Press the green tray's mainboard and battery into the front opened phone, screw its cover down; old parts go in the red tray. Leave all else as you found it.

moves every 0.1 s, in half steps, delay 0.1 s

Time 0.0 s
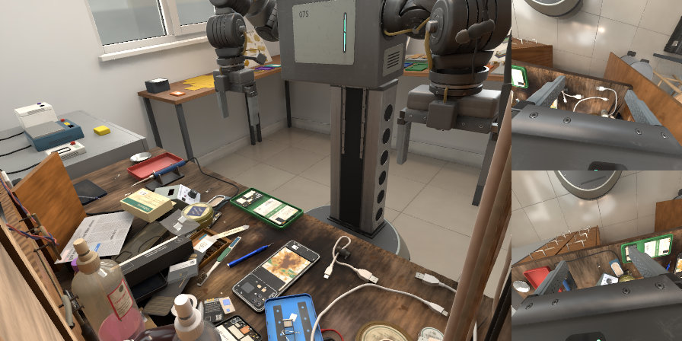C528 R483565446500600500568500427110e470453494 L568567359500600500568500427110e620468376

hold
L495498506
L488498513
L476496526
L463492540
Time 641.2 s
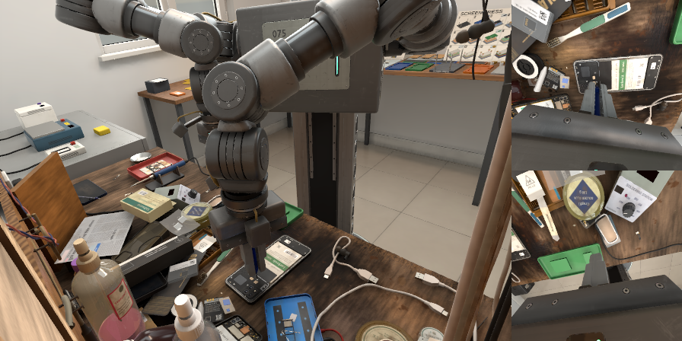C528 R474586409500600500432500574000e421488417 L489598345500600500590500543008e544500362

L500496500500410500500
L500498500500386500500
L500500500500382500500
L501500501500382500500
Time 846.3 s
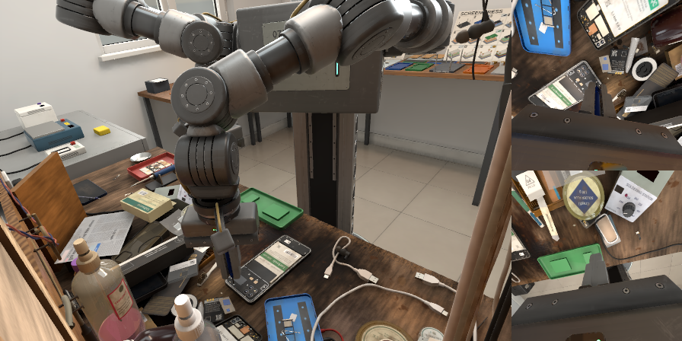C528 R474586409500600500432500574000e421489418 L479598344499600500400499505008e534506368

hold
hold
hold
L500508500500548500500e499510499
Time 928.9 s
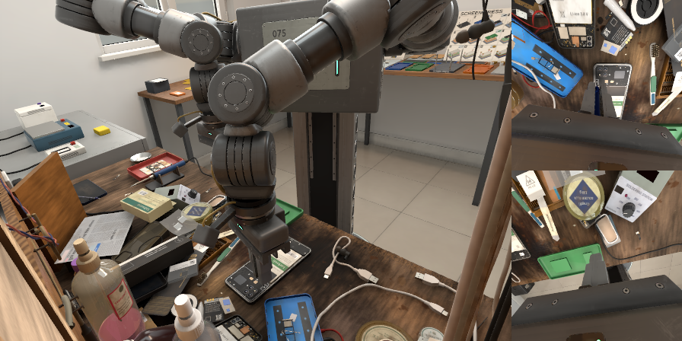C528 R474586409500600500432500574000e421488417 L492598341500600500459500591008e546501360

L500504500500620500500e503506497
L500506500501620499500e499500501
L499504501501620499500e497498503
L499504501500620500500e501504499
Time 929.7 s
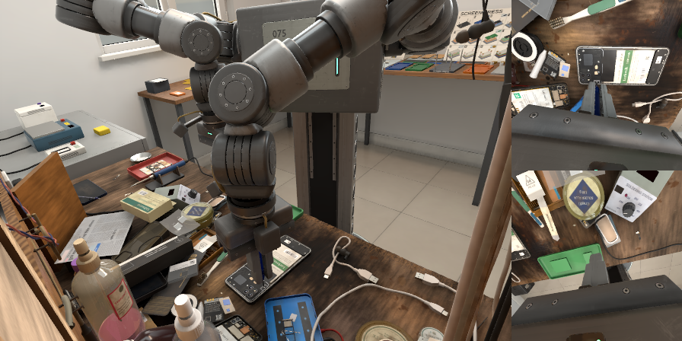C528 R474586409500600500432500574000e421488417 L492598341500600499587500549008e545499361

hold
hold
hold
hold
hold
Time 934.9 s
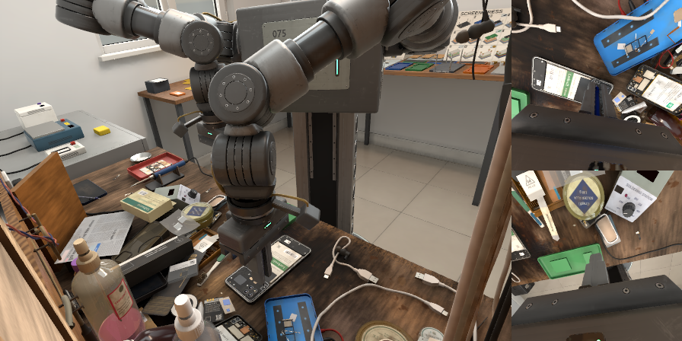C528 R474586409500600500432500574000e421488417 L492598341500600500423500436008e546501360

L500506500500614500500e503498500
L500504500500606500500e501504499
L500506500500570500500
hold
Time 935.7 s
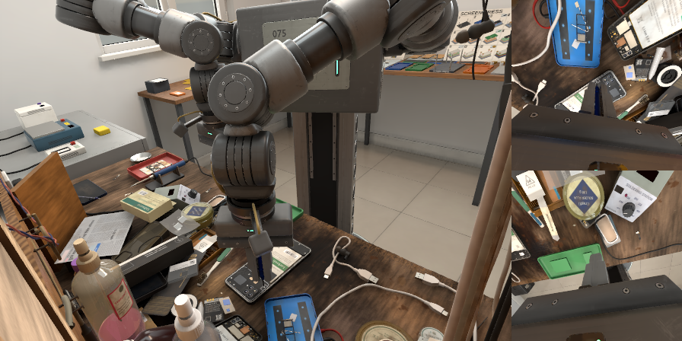C528 R474586409500600500432500574000e421488417 L492598341500600500401500510008e545501360

L500506500500618500500
L500506500500620500500e500500500
L500506500500620500500e503508497
L500506500501620501500e504508496
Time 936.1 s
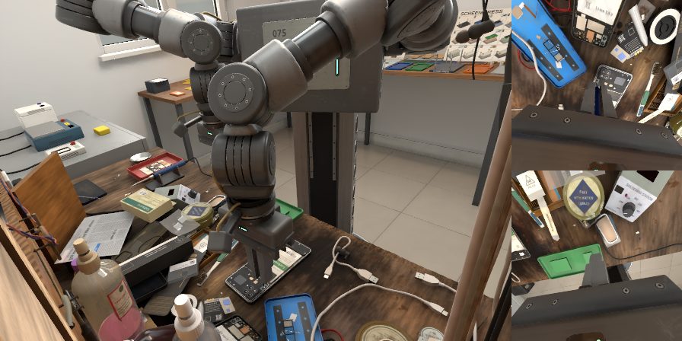C528 R474586409500600500432500574000e421488417 L492598341500600500433500574008e545500360

L500506500501620501500e501504499
L500506500500620500500e500502500
L500504500500622500500e497504500
L500506500500620500500e497502500
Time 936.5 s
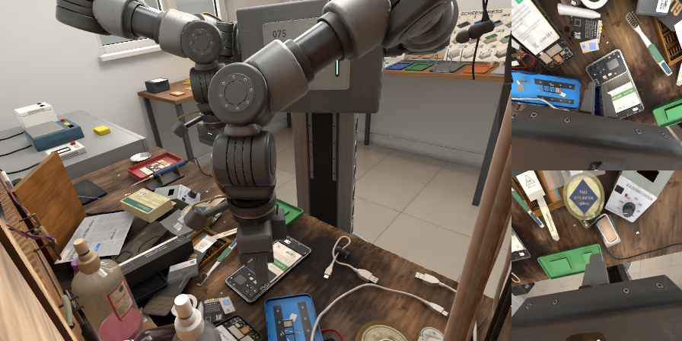C528 R474586409500600500432500574000e421488417 L492598341500600500521500598008e545501360

L500506500500622500500e497504500
L501504501500612500500
L501506501500574500500
L500506500500532500500
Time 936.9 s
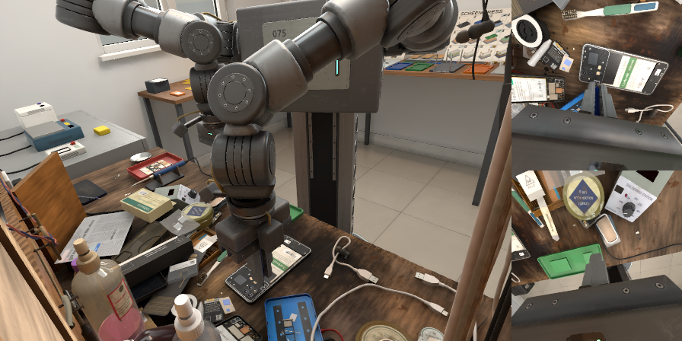C528 R474586409500600500432500574000e421488417 L492598341500600500580500560008e545500360

hold
hold
L500502500
L500498500501492499500
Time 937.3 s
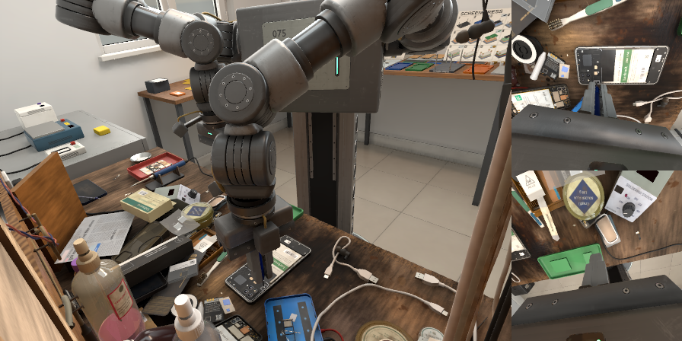C528 R474586409500600500432500574000e421488417 L492598341500600500588500548008e545499361

L500498500500454500500
L500498500500412500500
L503498500500388500500
L501500501500382500500
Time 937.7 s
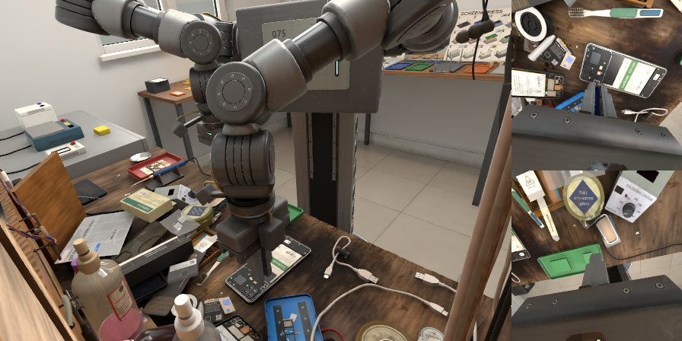C528 R474586409500600500432500574000e421488417 L492598341500600500561500579008e546501360

L500500500500380500500
L500500500500382500500
L500500500500382500500
L501500501500382500500e504512496
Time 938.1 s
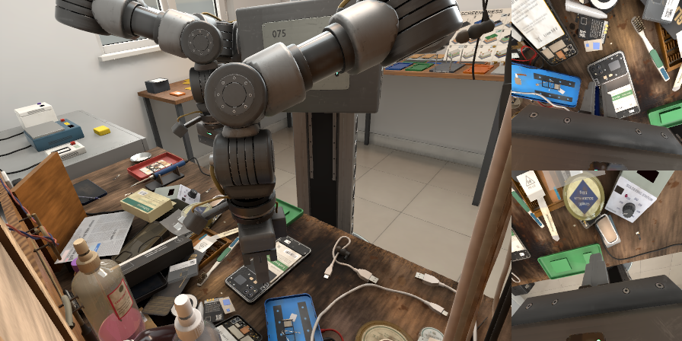C528 R474586409500600500432500574000e421488417 L492598341500600500480500598008e548507358

L501500501500382500500e501504499
L500498500500382500500e499494501
L499500501500382500500e499496501
L500500500500382500500e500500500
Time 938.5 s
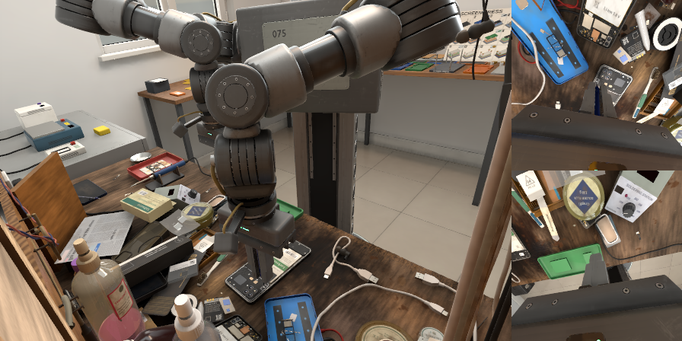C528 R474586409500600500432500574000e421488417 L492598341500600500414500551008e548509357

L500500500500382500500e500500500
L500500500500382500500e500500500
L500500500500382500500e500500500
L499500501500382500500e500502500
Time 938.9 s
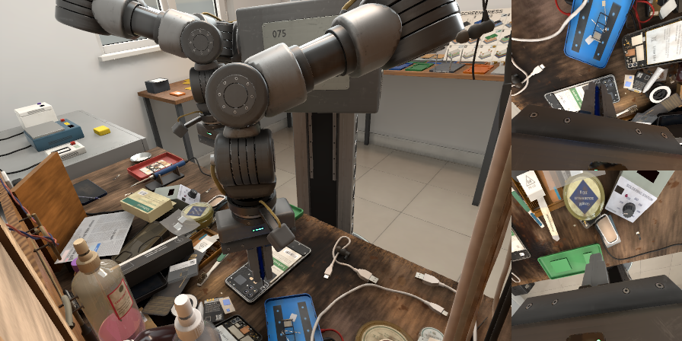C528 R474586409500600500432500574000e421488417 L492598341500600500409500460008e548508357

L500500500500382500500e500500500
L500500500500380500500e501504499
L500500500500382500500e500500500
L500500500500382500500e499498501
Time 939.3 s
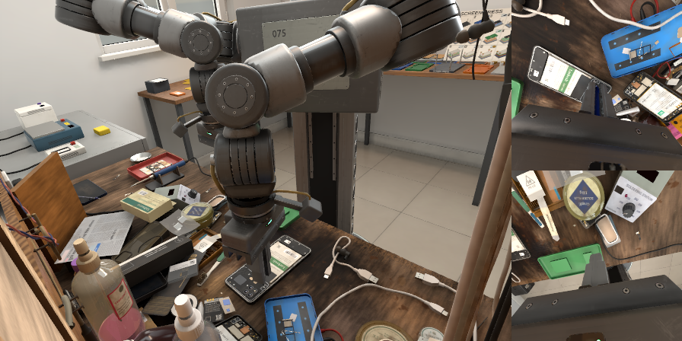C528 R474586409500600500432500574000e421488417 L492598341500600500460500409008e548509357

L500498500500382500500e500502500
L501500501500382500500e500500500
L501500499500382500500e500500500
L500500500500390500500e500502500
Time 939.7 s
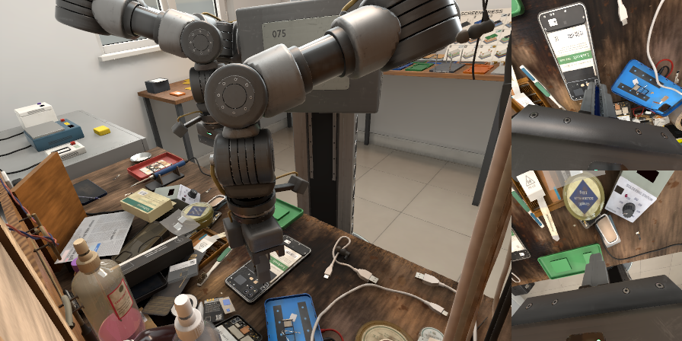C528 R474586409500600500432500574000e421488417 L492598341500600499541499409008e548509357

L500502500501428501500
L500504500501470501500
L500504500500494500500
hold
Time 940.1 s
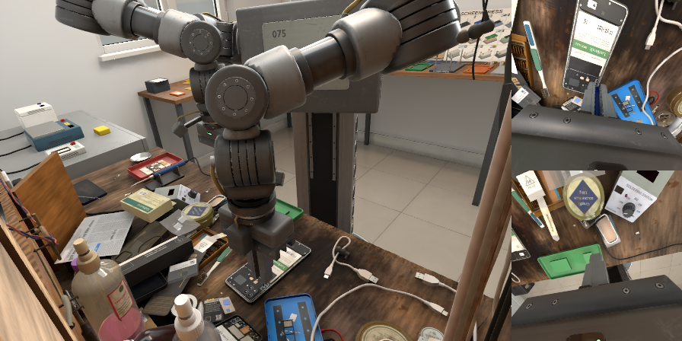C528 R474586409500600500432500574000e421488417 L492598341500600500575500434008e548510357

hold
hold
L500504500500508500500
L500506500500518500500
L500506500500524500500
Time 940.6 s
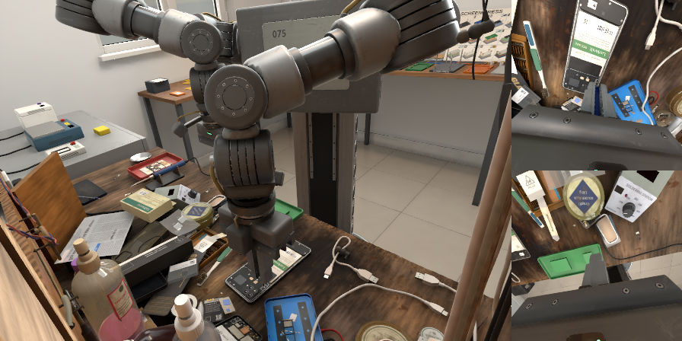C528 R474586409500600500432500574000e421488417 L492598341500600499574500433008e548510357

L500506500500530500500
L500506500500558500500
L500506500500592500500e495478506
L500508500500610500500
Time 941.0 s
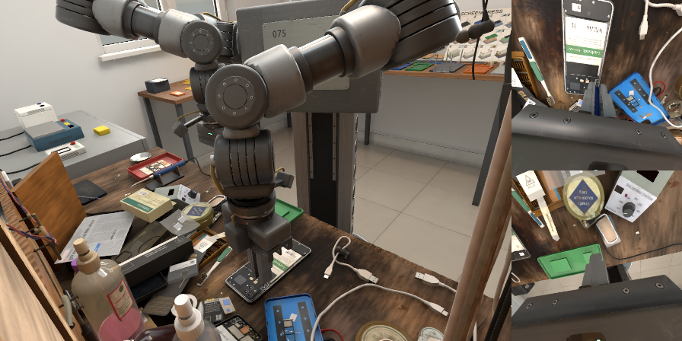C528 R474586409500600500432500574000e421488417 L492598341500600499556500417008e548508357

L500508500500612500500
L500506500500612500500
L500506500500614500500
L500508500499614499500
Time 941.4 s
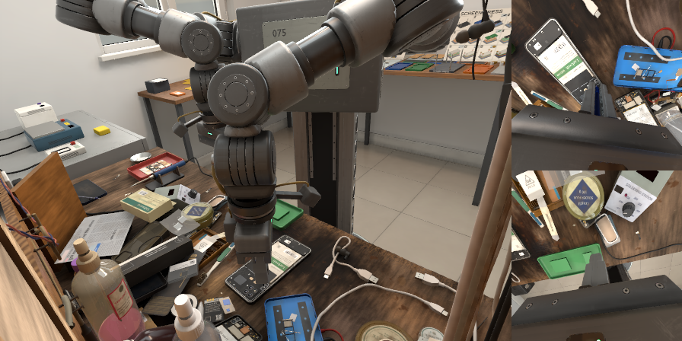C528 R474586409500600500432500574000e421488417 L492598341499600500482500402008e547503359

L500506500499612499500e496496504
L500506500500614500500e500504500
L500508500500614500500e501504499
L501508501500614500500e500500500
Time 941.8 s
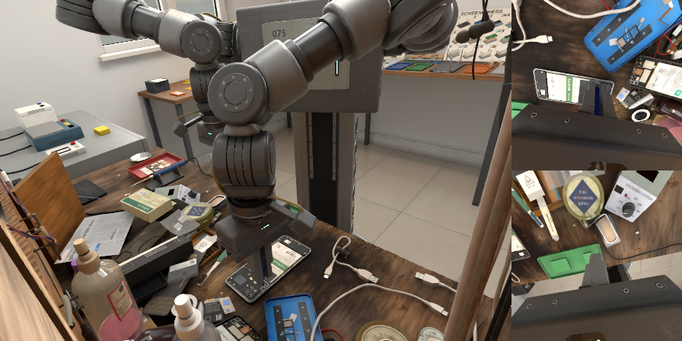C528 R474586409500600500432500574000e421488417 L492598341500600500417500444008e546501360

L501506501500606500500e503506497
L500506500500568500500
L500508500500530500500
hold
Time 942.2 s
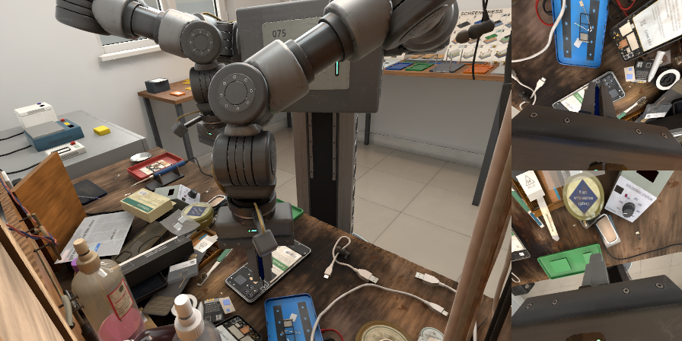C528 R474586409500600500432500574000e421488417 L492598341500600500400500508008e546501360

hold
hold
L500506500501548499500e496504502
L500506500500594500500e496502502
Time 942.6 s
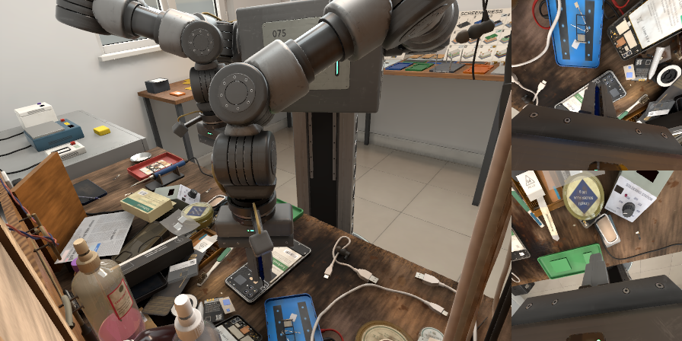C528 R474586409500600500432500574000e421488417 L492598341500600500401500511008e546501360

L500508500500616500500e499500501
L500506500500620500500e500502500
L500506500500622500500e499508499
L500508500500622500500e501504499
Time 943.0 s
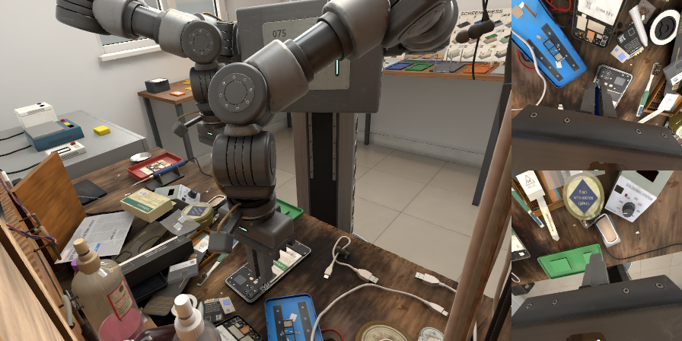C528 R474586409500600500432500574000e421488417 L492598341500600500441500581008e546501360

L500508500500620500500e499500501
L501506501500622500500e500500500
L501506501500622500500e499506499
L500508500501622499500e499510499
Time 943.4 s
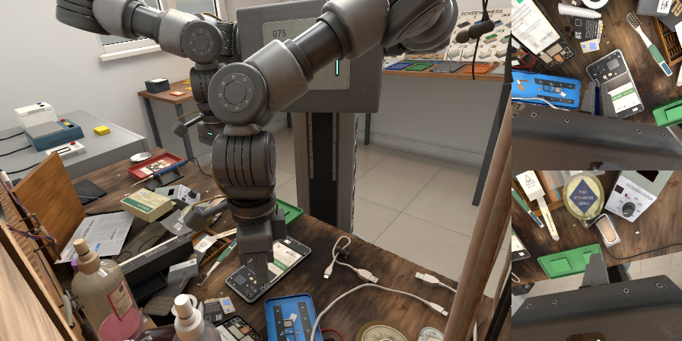C528 R474586409500600500432500574000e421488417 L492598341500600500510500599008e545500360

L500508500501620499500e496506502
L500506500500614500500e499498501
L501506501500574500500
L501508501500530500500
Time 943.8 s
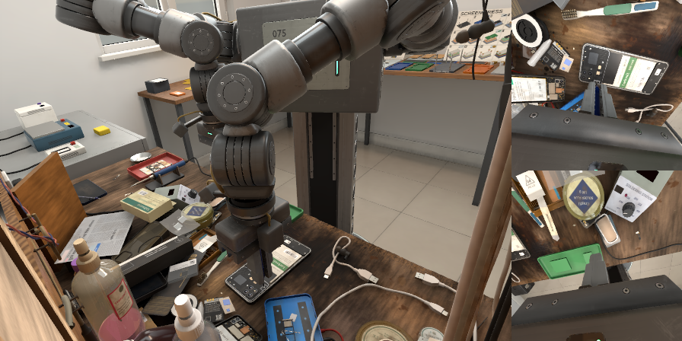C528 R474586409500600500432500574000e421488417 L492598341500600500580500559008e545500360

hold
hold
hold
L500502500
